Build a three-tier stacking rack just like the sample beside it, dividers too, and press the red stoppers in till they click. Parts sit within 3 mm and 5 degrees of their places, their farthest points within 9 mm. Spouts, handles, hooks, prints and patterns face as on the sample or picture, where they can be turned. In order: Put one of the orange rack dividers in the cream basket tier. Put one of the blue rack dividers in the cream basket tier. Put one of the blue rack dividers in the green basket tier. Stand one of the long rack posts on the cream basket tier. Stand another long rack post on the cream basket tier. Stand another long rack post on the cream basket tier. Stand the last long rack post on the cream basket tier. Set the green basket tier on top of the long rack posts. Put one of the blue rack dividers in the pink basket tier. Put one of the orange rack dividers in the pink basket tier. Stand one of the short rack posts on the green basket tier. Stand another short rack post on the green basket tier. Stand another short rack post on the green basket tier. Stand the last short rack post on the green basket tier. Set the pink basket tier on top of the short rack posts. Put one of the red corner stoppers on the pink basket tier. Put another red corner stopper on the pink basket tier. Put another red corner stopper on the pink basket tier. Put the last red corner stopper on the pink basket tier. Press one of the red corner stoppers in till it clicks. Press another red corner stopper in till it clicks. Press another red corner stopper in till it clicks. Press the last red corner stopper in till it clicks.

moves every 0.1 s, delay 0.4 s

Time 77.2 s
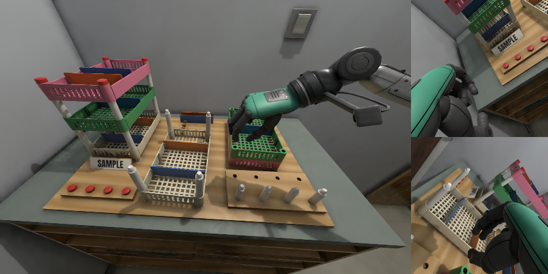C540 R528558322476595518403476500022t515528624i523565625m506565625r490540566l479539559e621537259 L384547260500600499494499400019t517477607i517429607m507456574r490460566l479461560e390552172

R540518533506505503500
R539522531506505503500
R538524530506505503500
R536524529505505503500
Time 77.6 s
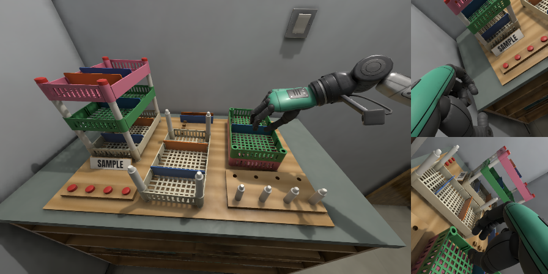C540 R545561336472592527405470504022t515528624i523565625m506565625r490540566l479539559e623538254 L384547260500600499494499400019t517477607i517429607m507456574r490460566l479461560e390552172

R528520523504504503500
R520515516503503502500
R510508509
R504502503501501500500
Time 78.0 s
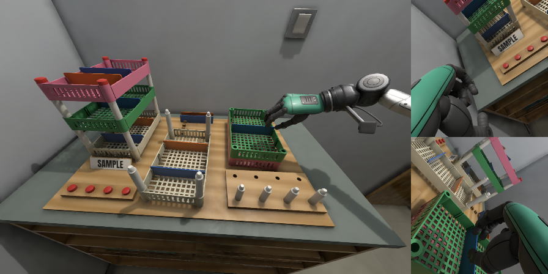C540 R563571351470588537407465508022t515528624i523565625m506565625r490540566l479539559e623539254 L384547260500600499494499400019t517477607i517429607m507456574r490460566l479461560e390552172

hold
hold
hold
R500510499
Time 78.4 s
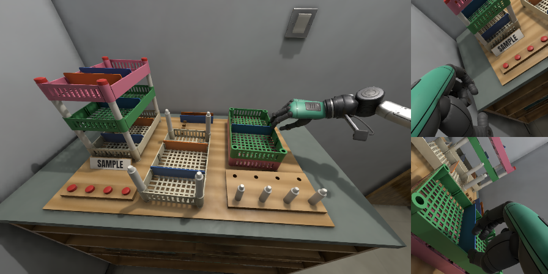C540 R568576355469586540408462510022t515528624i523565625m506565625r490540566l479539559e622541255 L384547260500600499494499400019t517477607i517429607m507456574r490460566l479461560e390552172

R500519499500501499500
R500525499
R500522500e500500501
R500515499
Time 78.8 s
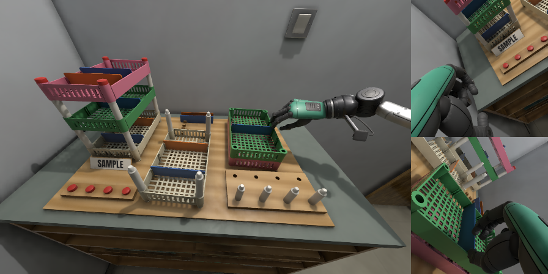C540 R568576355469586541408462510022t515528624i523565625m506565625r490540566l479539559e623541255 L384547260500600499494499400019t517477607i517429607m507456574r490460566l479461560e390552172

R500505500
hold
Rt500502500i500498500m500498500
Rt500504500i500496500m500496500
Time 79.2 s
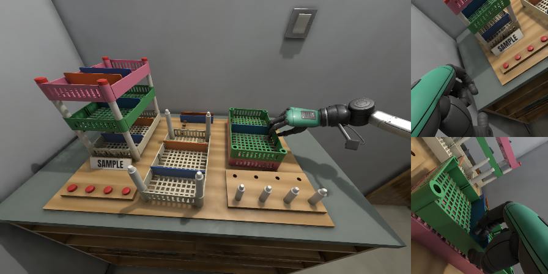C540 R568585355470586541408463511022t515528624i523565625m506565625r490540566l479539559e622541255 L384547260500600499494499400019t517477607i517429607m507456574r490460566l479461560e390552172

Ri500496500m500496500
Rt500504500i500495500m500496500
Rt500503500i500495500m500496500
Rt500503500i500495500m500495500
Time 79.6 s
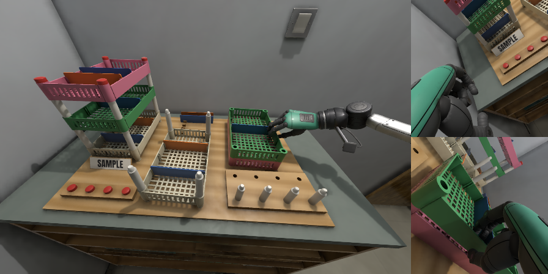C540 R568585355470586541408463511020t515529624i523564625m506564625r490540566l479539559e622541255 L384547260500600499494499400019t517477607i517429607m507456574r490460566l479461560e390551173

Rt500503500i500495500m500495500
Rt500503500i500495500m500495500
Rt500504500i500495500m500495500
Rt500509497i499495498m500496498
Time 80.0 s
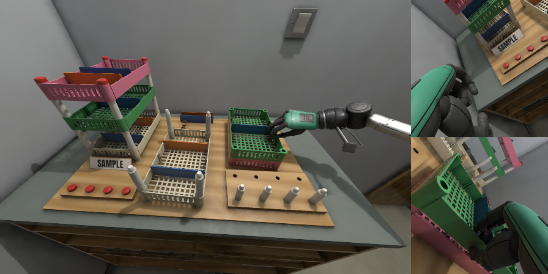C540 R568585355470586541408463511008t515534624i523558625m506558625r490540566l479539559e622541255 L384547260500600499494499400019t517477607i517429607m507456574r490460566l479461560e390551172

Rt503530485i497486492m499486491r500501498l500501498
Rt508546469i494478487m498477484r500500497l501500497
R500498500t509548463i493475484m496474481r500500497l501500497
R500489500t509548464i492474485m495473481r500500497l501500498
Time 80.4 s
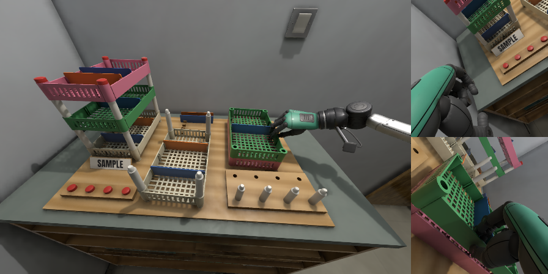C540 R568585355470586541408463511001t515537624i523552625m507554626r490540566l479539559e622541255 L384547260500600499494499400019t517477607i517429607m507456574r490460566l479461560e390551172

R499478499m497472480r500500497l500500498
R492466496t510546465i493473484r500500497l500500498
R483457491r500500497l500500498
R476452488
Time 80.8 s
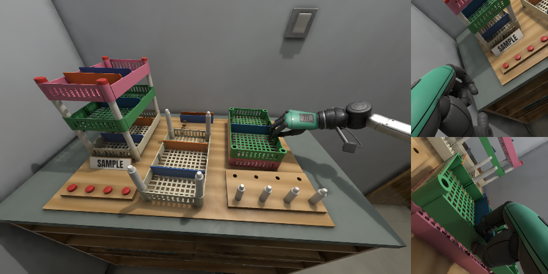C540 R568584355471587541408463511000t515542622i524552624m506554625r490540562l479539556e622541255 L384547260500600499494499400019t517477607i517429607m507456574r490460566l479461560e390551172

R474452486500499501500i493473483r500501498l500501498
R472454486
R471456485
R466460483m497472479r499501498l500501499
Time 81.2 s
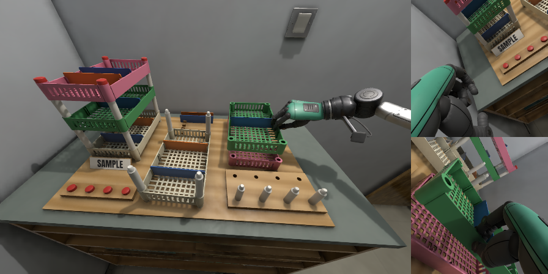C540 R564571352471587541407464511000t515541622i523551625m506553625r490540559l479539554e623538253 L384547260500600499494499400019t517477607i517429607m507456574r490460566l479461560e390551172

R462466481
R457475479
R454484477r500502499l500501499
R452493475e497495509
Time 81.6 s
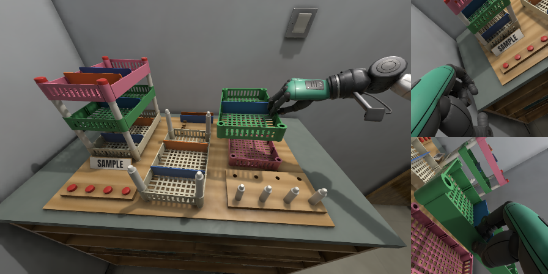C540 R552553347470587540407463510000t515541622i523551625m506553625r490541558l479540552e623536254 L384547260500600499494499400019t517477607i517429607m507456574r490460566l479461560e390551172

R451499475
R451502475
R451506475
R452509476
